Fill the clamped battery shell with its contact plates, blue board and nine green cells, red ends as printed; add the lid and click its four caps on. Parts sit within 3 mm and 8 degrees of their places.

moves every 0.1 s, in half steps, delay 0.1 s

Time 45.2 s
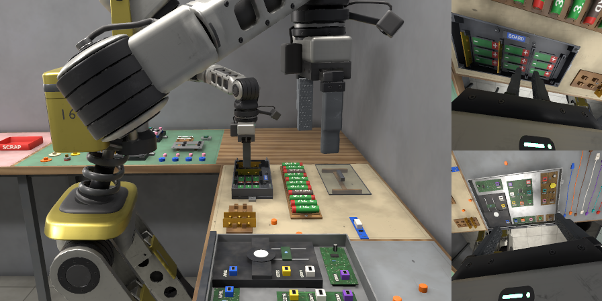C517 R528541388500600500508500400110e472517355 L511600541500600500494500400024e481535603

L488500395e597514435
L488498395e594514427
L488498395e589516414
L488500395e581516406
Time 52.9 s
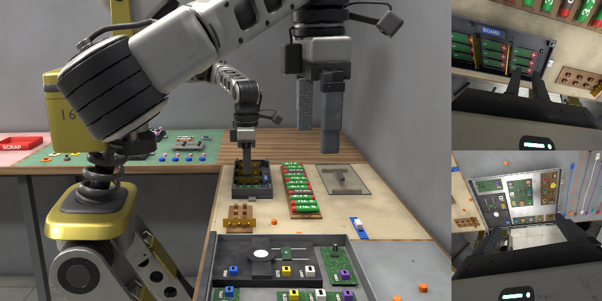C517 R528541388500600500507500400110e472518355 L510600528500600501494501400024e494537594

L486500393
L488500393
L488498393e568508397
L488500395
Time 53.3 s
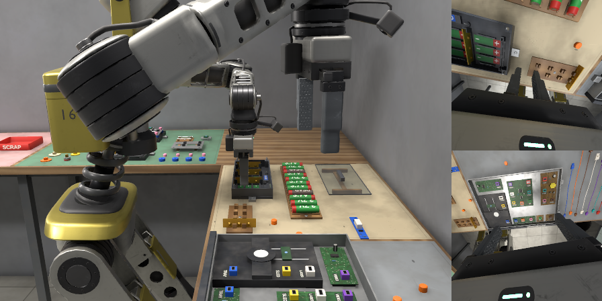C517 R528541388500600500508500400110e472517355 L507600505500600501495501400024e511540573

L488500395
L488502399
L489504409
L491512433
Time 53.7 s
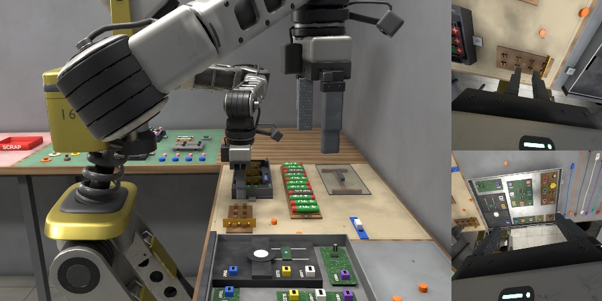C517 R528541388500600500508500400110e472517355 L505600483500600501495501400024e519543551

L495520465
L499520490
L500512498
hold
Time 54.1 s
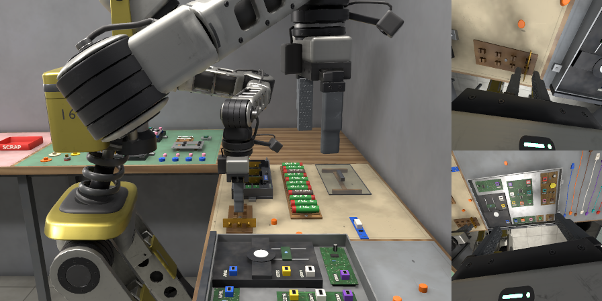C517 R528541388500600500508500400110e472517355 L504604476500600501495501400024e519545546

L500500500
hold
hold
hold
L500516502
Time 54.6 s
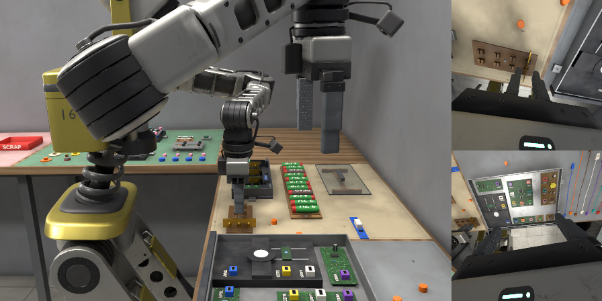C517 R528541388500600500508500400110e472517355 L504604476500600501495501400024e519545546

L500530502
L500536502
L502530500498498498500
L500518500
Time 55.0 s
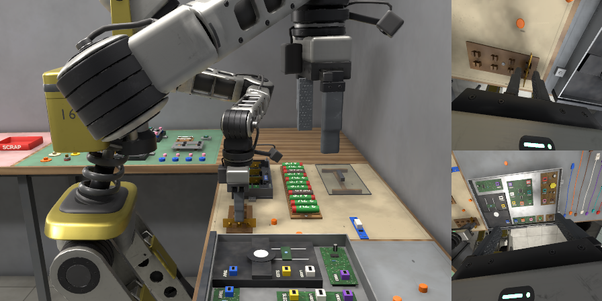C517 R528541388500600500508500400110e472517355 L504610476500600501495501400024e518548547

L500506500500500500500
L500500500
L500498500500500500476
hold
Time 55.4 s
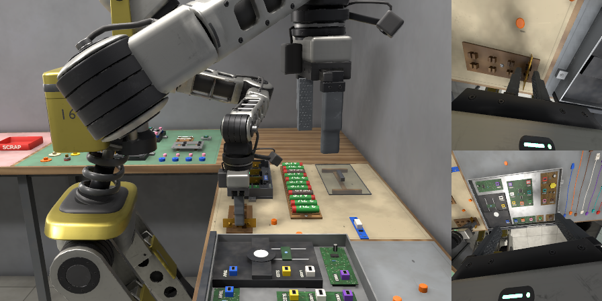C517 R528541388500600500508500400110e472517355 L504611476500600500495500400006e518549547

hold
hold
L500498502
L500482502
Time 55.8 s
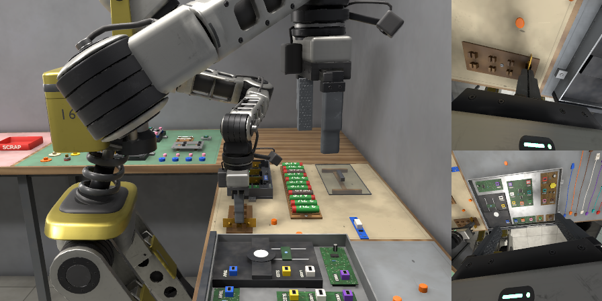C517 R528541388500600500508500400110e472517355 L504611476500600500495500400001e518549547

L502464506
L504450528e504466528
L508448555e498460556
L514466583
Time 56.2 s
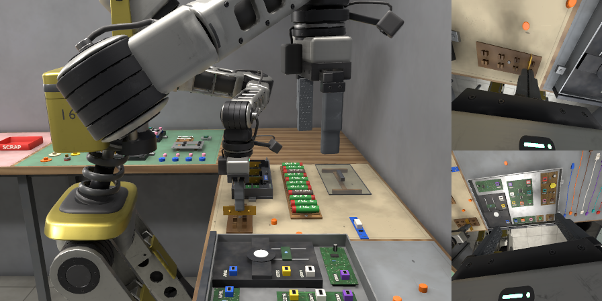C517 R528541388500600500508500400110e472518355 L505602482500600500495500400001e518543553

L515488599
L514498607
L516500607
L516500608
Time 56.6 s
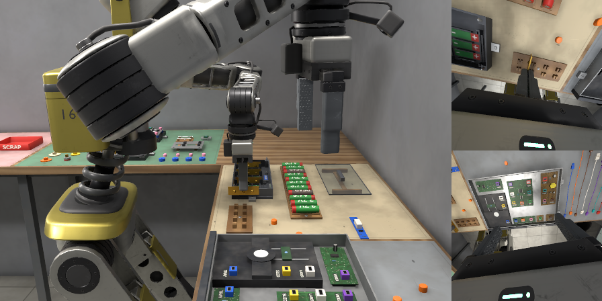C517 R528541388500600500508500400110e472518355 L507600501501600500495500400001e512541571

L516500608
L515506597
L512514581e437486559
L507524547e464496531
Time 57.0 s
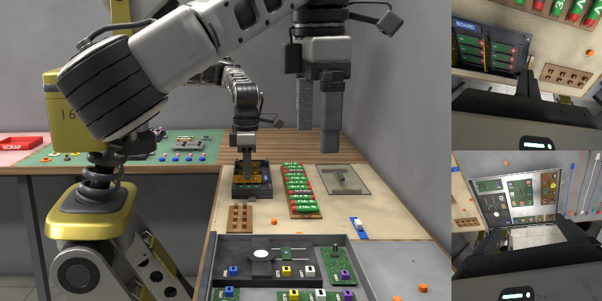C517 R528540388500600500508500400110e472517355 L511601525500600500495500400001e494537595

L503526518
L500518502
hold
hold
